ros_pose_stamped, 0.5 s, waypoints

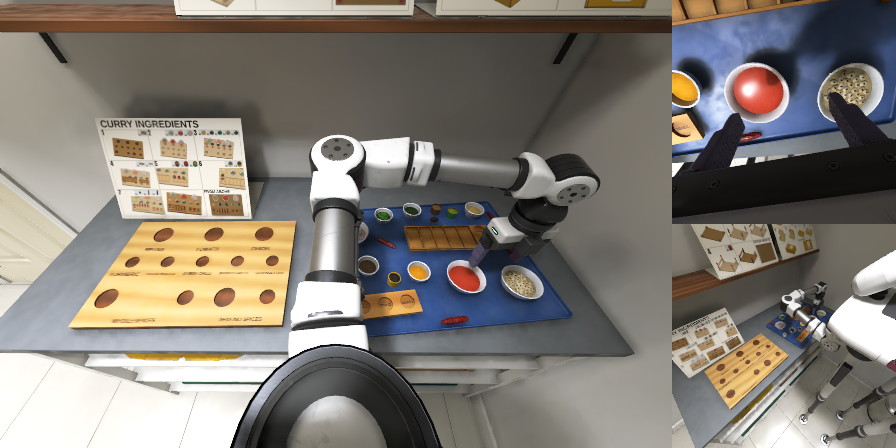R 558 -363 113, 0 0 -100, 12 -99 0, 91. Base. Head 0 48. Camera 249 0 575, 67 0 -74, 0 -100 0
pose: {position: {x: 0.5585, y: -0.3635, z: 0.1127}, orientation: {x: -0.998, y: -0.060, z: -0.001, w: 0.000}}
gripper: {position: 0.0915}
base: {forward: 0.0000, left: 0.0000, turn_left: 0.000}
head: {pan: 0.000, tilt: 0.837}

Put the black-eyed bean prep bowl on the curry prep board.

pose: {position: {x: 0.5412, y: -0.4542, z: 0.0706}, orientation: {x: -0.997, y: -0.082, z: 0.001, w: 0.002}}
gripper: {position: 0.1076}
base: {forward: -0.0001, left: 0.0000, turn_left: 0.000}
head: {pan: -0.002, tilt: 0.837}
